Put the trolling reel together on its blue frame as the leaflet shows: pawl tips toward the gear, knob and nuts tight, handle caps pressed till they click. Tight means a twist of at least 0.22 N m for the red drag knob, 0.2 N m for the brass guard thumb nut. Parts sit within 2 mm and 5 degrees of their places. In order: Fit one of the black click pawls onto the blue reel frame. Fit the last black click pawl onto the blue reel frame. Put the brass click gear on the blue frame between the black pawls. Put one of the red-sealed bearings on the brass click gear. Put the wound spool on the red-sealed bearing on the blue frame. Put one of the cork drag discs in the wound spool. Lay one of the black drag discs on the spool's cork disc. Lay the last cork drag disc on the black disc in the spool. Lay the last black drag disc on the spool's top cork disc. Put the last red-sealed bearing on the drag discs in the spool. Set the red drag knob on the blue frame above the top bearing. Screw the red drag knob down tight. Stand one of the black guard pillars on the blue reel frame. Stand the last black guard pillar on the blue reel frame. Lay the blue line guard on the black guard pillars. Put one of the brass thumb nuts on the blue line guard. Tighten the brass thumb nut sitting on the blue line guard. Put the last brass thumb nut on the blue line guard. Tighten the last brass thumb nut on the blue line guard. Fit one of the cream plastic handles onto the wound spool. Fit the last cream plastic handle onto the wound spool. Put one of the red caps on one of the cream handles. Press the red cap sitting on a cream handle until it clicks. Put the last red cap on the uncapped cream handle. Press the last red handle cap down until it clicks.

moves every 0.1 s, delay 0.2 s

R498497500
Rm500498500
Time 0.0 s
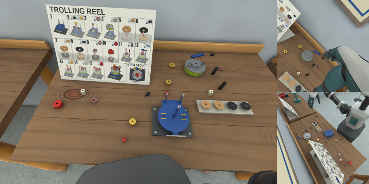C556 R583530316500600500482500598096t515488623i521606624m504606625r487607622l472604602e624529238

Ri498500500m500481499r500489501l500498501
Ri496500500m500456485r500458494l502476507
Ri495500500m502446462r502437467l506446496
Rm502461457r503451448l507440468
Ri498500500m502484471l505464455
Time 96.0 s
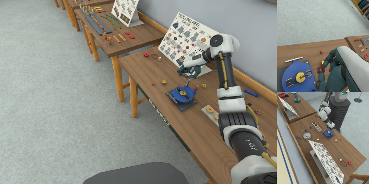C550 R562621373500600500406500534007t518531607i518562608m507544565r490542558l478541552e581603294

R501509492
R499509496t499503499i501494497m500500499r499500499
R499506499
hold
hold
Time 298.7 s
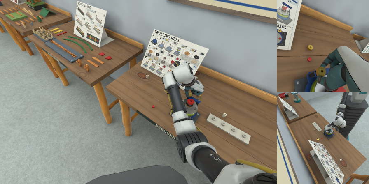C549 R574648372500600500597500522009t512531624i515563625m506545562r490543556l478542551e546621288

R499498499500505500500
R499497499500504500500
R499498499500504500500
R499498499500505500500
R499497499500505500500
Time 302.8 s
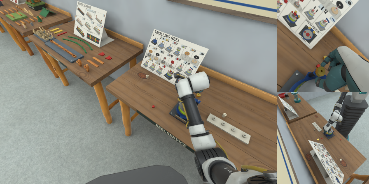C549 R574648372501600499547500588018t514523624i515570625m507543574r490540566l479539560e561626276

hold
R499499500
Rt501506500i500495500
Rt501510500
R501499500t500505500i500495500
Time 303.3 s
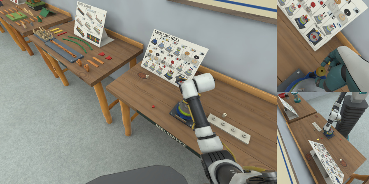C549 R574648372500600500537500593018t514523624i515570625m507543574r490540566l479539560e566625273

Rt500499500
Rt500510497i501489497m500500499r500500499l500500499
Rt502521494i503482494m500500497r500500497l501500497
R499498499500501500500t502515496i502488496
R499498499500505500500t502514496m500500497r500500497l501501497
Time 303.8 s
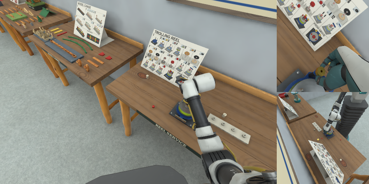C549 R574648372500600500538500593010t515528624i516564625m507543572r490540565l479539558e567625274

R498498500500510500500m500500497r500500497l501501497
R498498500500512500500m500500497r500500497
R498498500501513500500t502515495i501488496m500500497r500500497l500500498
R499498500501513500500t504518495i502485495m500500497r500500497l500500498
R499498500500513500500t505521493i503482494m500500497l500500498
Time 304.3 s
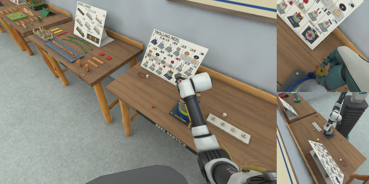C549 R574648372499600500550501587010t513529624i516564625m507543568r490540560l480540554e563626275

R499498500500514499500t506524492i503480493m500500497r500501498l500501498
R499498500500514499500t507527490i503478491m500501498
R499498500500513500500t508530489i504476490r499501499
R499498500500513500500m500501499r499501499l500501499
R498498501500513500500i500476489m500501499
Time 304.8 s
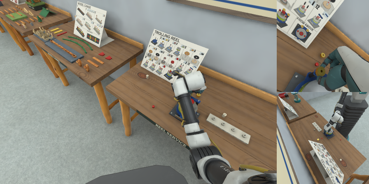C549 R575648372500600500570500571009t512529624i520562625m507544563r490541557l479541551e556626278

R496497502500513500500t511527488i491476488r500502499
R496497502500513500500t515526489i489477488
R498497502500513500500t519524490
R500497499500513500500t521527488i500476489
R500497498500512500500t521529488i501478490
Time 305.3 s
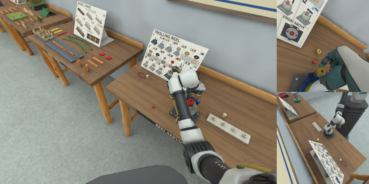C549 R574648372500600500585500553007t507531623i518561624m507545563r490543556l478542551e551624282

R499497498500510500500
R499498499500507500500t514530488i503479492
R499498500500505500500
R499498499500499500500
hold
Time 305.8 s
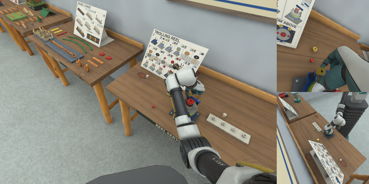C549 R574648372499600500591501541010t516529624i515562625m507545562r490543556l478542551e549623285

Ri504477491
hold
hold
R499498499500504500500
R499498499500507499500
R499498499500506499500
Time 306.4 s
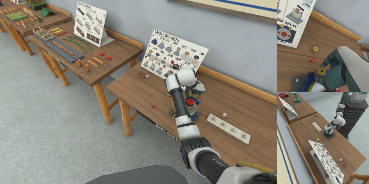C549 R574648372499600500591501541009t517530624i515563625m507545562r490543556l478542551e549623285

Rt509530488
hold
hold
R500498499500508500500
R500498499500514500500
R499498499500511500500
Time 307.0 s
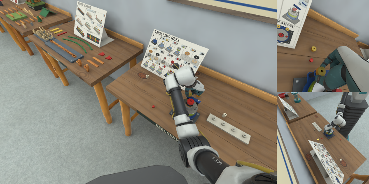C549 R574648372500600500593500537009t516530624i515563625m507545562r490543556l478542551e548622286

hold
hold
R500497499t508523492i503482494
R500496499t503508498i501494498
R500493499t500499500i500501500
R499490499t500497500i499503500
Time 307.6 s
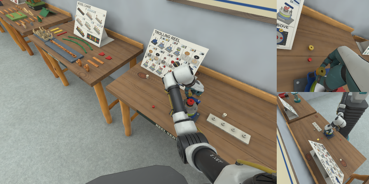C549 R574648372500600500597500526010t515529624i516563625m507545562r490543556l478542551e547621288

R500481499501498499500t501496500i500505500
R501475500500494500500t501491499i500511500m500499505r500498504l500500503
R506474504500488500500t501493500i500507501m500499506r500499503l500499503
R511478508500483500500t500496500i500504500m500500506r500498507l501498506
R515486510500481500500m499500506r500499505l500499503
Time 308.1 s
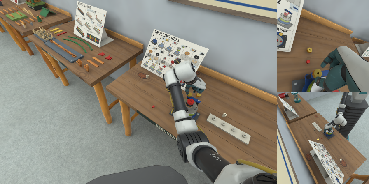C549 R575641373500600500595500531022t515521624i515572625m507544565r490542558l478541552e549620289

R516492510500481500500t500501500m499500505r500500504
R516497510500481500500m500499504r500500502l500500502
R515500510501481500500m500500502r500500502
R514503509501481500500m500500501
R512505508500481500500l500500501
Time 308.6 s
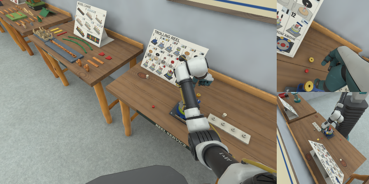C549 R583636378500600500580500561024t515520624i515574625m506543574r490541565l478540557e560619289

R512506507500481500500l500500501
R512507507501481500500
R511508507501481500500
R510509506501481500500l501499501
R509510506501481500500
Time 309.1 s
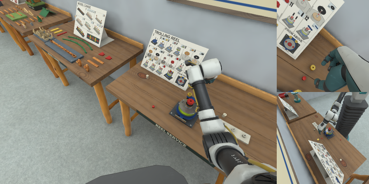C549 R590640383500600500555500584024t515520624i515574625m506544574r490541566l478540559e571617286

R509511506501481500500
R509511506500481500500
R509512505500481500500
R508513505501481500500
R509515505501481500500
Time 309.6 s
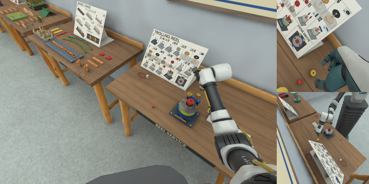C549 R594647387500600500523500597024t515520624i515574625m506544574r490541566l479539560e579613285

R508516505500481500500
R508518505500481500500
R506520504501482500500
R505521503501484500500
R502519501500488500500
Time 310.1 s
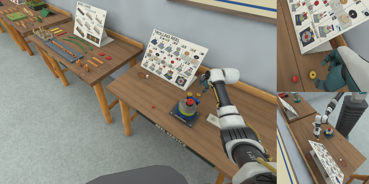C549 R599656390500600500489500599024t515520624i515574625m506544574r490541566l479539560e581608290

R500515500500493500500
R499508498
R499501498
hold
hold
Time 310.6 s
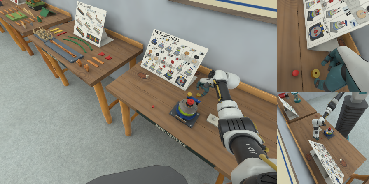C549 R600665391500600500474500597024t515520624i515574625m506544574r490541566l479539560e579605294

hold
R499506498
R499514498
R498515498
R498511499
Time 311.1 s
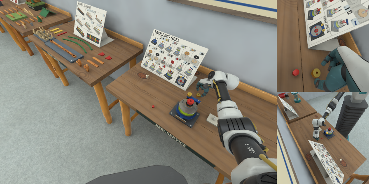C549 R600668391500600500475500597024t515520624i515574625m506544574r490541566l479539560e578605295

R499506499
R499504498
hold
hold
hold
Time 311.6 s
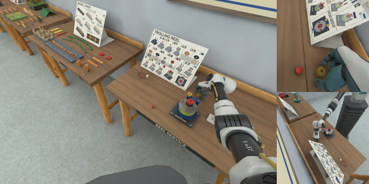C549 R600673391500600500475500597024t515520624i515574625m506544574r490541566l479539560e576604297

hold
hold
R499497498
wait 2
Rt500505500i500495500
Rt500511500i500489500
Rt500511500i500489500
Rt500501500i500499500
Rt500503499i500497499m500500499r500500499l500500499
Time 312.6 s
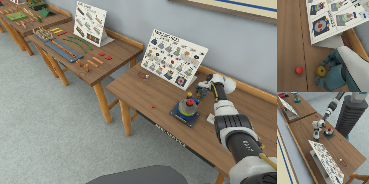C549 R600672391500600500475500597011t515529624i515566625m506544574r490541566l479539560e576604297

Rt500508498i501492498m500500497r500500497l500500497
Rt501510498i501490498l501500497
Rm500500497r500500497
Rt501509498m500500497r500500497l501501497
Rm500500497
Rm500500497r500500497l500500498
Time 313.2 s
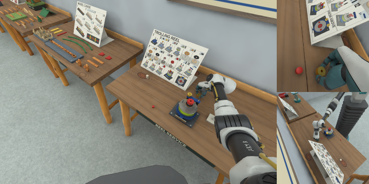C549 R600672391500600500475500597010t515530624i515564625m506544570r490540562l479539556e576604297

Rm500500497r500500497l500500498
R499497498
R498495498m500500497r500501498l500501498
R498492498501499499500
R499489498
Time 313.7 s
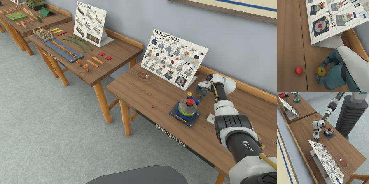C549 R600672391500600500475500597009t515530624i515564625m506544565r491541558l479540552e577604297

R499483497500497500500m500501498r499501499l500501499
R499472498500493500500
R498464497500488500500
R498460496500484500500r500501499l500501500
R497459495500481500500
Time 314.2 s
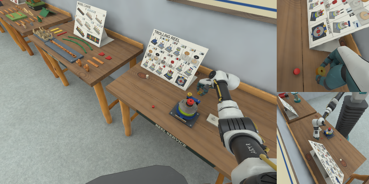C549 R600664390501600501468500595010t515530624i515564625m506545563r490542557l478541551e579605295

R497461494500480500500
R495464492499480501500
R494466490499479501500
R493469487500479500500
R491471485500480500500
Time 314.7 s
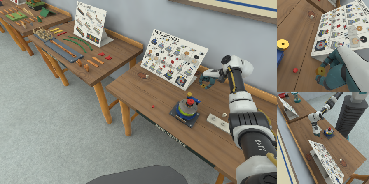C549 R598644387500600500435500576010t515530624i515564625m506545562r490543556l478542551e586597297

R490475481500480500500
R489478479500480501500
R487482475499480501500
R485486473499480500500
R483492471500480500500
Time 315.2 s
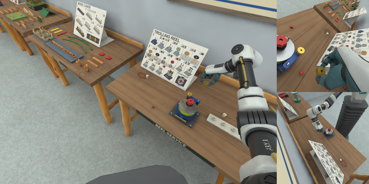C549 R594633379500600501413500549010t515530624i515564625m506545562r490543556l478542551e590595295

R482500469500480501500
R483511470499481501500
R486521475499482500500
R490526483499486500500
R494525491499492500500
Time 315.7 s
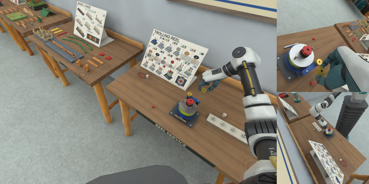C549 R586634366500600501402500519010t515530624i515564625m506545562r490543556l478542551e595597288

R497517496500497501500
R499507498
R500500499500500500500
hold
hold
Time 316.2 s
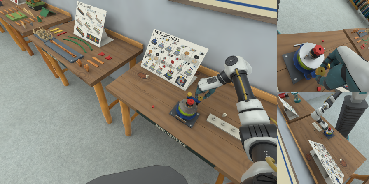C549 R585644362499600500400499509010t515530624i515564625m506545562r490543556l478542551e592601287

hold
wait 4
R499500499
R499502499
R499502500
R499501499
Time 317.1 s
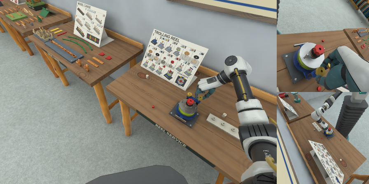C549 R585644363499600500400499509010t515530624i515564625m506545562r490543556l478542551e591602287

R499501499
R499501498
R499501499
R499502498
R499503499
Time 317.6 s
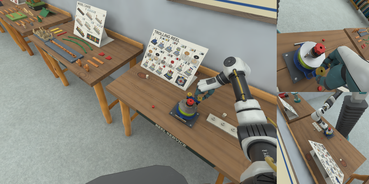C549 R585646363500600500400500509010t515530624i515564625m506545562r490543556l478542551e591602287

R499503499
R499502499
R499498499
hold
hold
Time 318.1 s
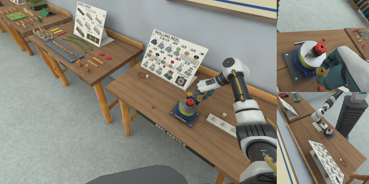C549 R585647363500600500400499509010t515530624i515564625m506545562r490543556l478542551e590602288

hold
R499498498t499509498r500501500
hold
R500499499500510500500t500511497i502489497
R500499499500529500500t501512497
R500499499501544499500t501513496i502487496
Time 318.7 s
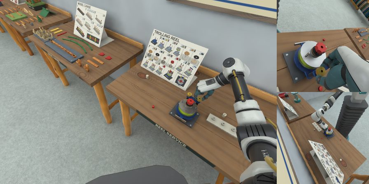C549 R585647363500600500400500510010t515530624i515564625m506545562r490543556l478542551e592602286

R499498498501547500500t501512497
R499499499501546500500
R499499499500544500500
R499498500500544500500
R498499500501545500500
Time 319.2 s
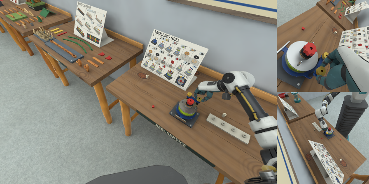C549 R585647363501600500432500574009t514531624i516564625m506545562r490543556l478542551e604603266

R498499500501547500500
R499499499501548500500
R499499500500552499500t503512496
R499499500499556499500
R498498500499546499500
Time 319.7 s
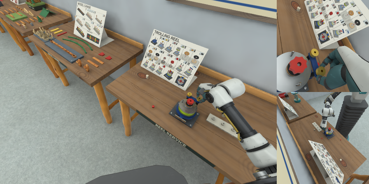C549 R585647363500600501508499600009t514530624i516564625m506545562r490543556l478542551e591617261

R498498500500524499500
R499498499500508499500
hold
hold
R499499500500480500500t502510498i500491498
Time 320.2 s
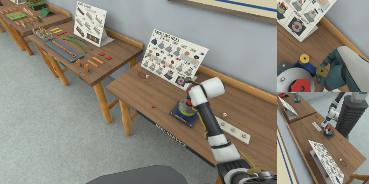C549 R585647363500600500556500583010t514530624i516564625m506545562r490543556l478542551e577624265

R499499500500464500500t500503499i500497499
R499498499500470500500t500499500i501501500
Rt499497500i501503500
Rt499495500i501505500
Rt499491500i499509500m500499505r500498503l501498502
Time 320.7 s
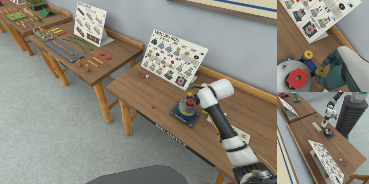C549 R585647363501600500525500597012t515528624i516566625m506545562r490543556l478542551e588619262

Rt500493500i499507500m500499506r500499503l500499503
Rm500500507r500498506l500498505
Rm500500506r500499504l500499503
R501499500m500500505
Rr500500502l500500502
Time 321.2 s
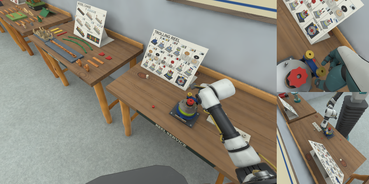C549 R585647363500600500524500597024t515520624i515574625m506544570r490541561l478540555e589619262

Rm500500502
Rr500500502
Rr500500502l501500502
hold
R500498503
R502498510
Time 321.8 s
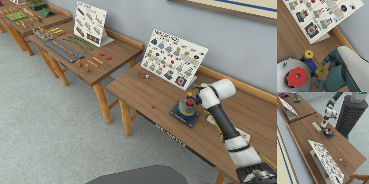C549 R585647363500600500524500597025t515519624i515574625m506544574r490541565l479540559e589618262

R500498513r500499501
R495499511
R492499510
R493498512t502506500
R497499513t503509500
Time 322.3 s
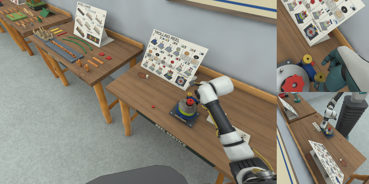C549 R584647368500600500524500597032t513512624i515574625m506544574r490540566l479540559e584620267

R503498513t502513499l500499500
R508499510t500515499
R512499506t496515499
R514499501t493511499
R513499495t491504499
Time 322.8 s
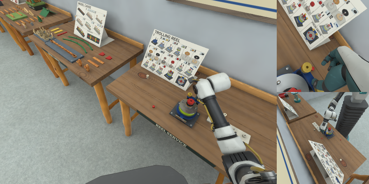C549 R586647373500600500525500597021t522523624i515574625m506544574r490540566l479539559e583619271

R509499490t492499500
R504499487t495495500
R499498487t497493501
R494499488t499492501
R491498491t501492501
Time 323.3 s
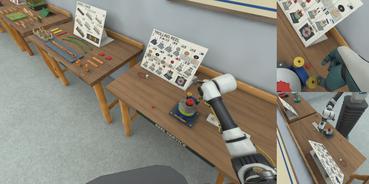C549 R589647369500600500524500597017t511527623i515574625m506544574r490540566l479539559e588617267

R489499494t504491501
R487498499t506493501
R486499503t508496501
R488498508t508499501
R492498512t508503500
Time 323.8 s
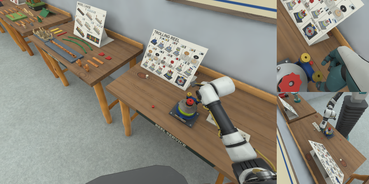C549 R585647367500600500524500597030t510514624i515574625m506544574r490540566l479539559e585619266

R498498513t506506500
R503499513t504509499
R508499510t501511499
R511498507t497512499
R513498501t494510499
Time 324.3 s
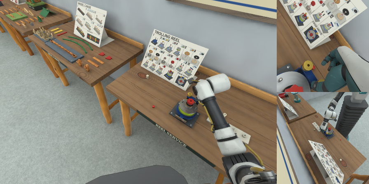C549 R584647372500600500524500597032t522512625i515574625m506544574r490540566l479539559e582620270

R513498496t492507500
R511499491t490501500
R507500487t489496501
R501500485t490492501
R495500486t493489501
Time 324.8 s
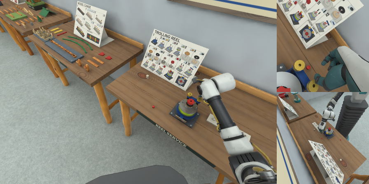C549 R590647371500600500525500597014t519530623i515574625m506544574r490540566l479539559e586618269

R490499489t497487501
R487499494t501489501
R489498498t503493501
Rt505497501
Rt505500501
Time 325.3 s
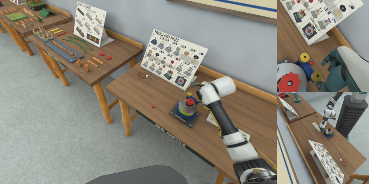C549 R586647367500600500524500597028t508516624i515574625m506544574r490540566l479539559e587618265

R500499500t505502501
Rt504503500
R498499500t504505500
R495499503t503506500
R491499507t503506500
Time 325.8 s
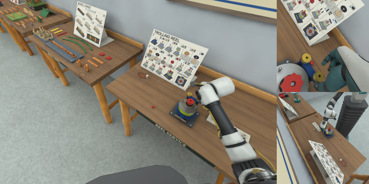C549 R586647367500600500524500597030t514514625i515574625m506544574r490540566l479539559e587619265

R492498510t503508499
R495499512
R501499513t502511499
R505499512t500513499
R510498509t497513498
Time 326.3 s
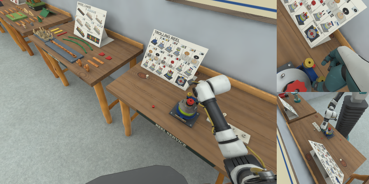C549 R584648371500600500524500597031t520514625i515574625m506544574r490540566l479539559e582620270

R513498504t494510498
R513498497t492504499
R510499492t492499500
R507499489t495495501
R502499487t496493501
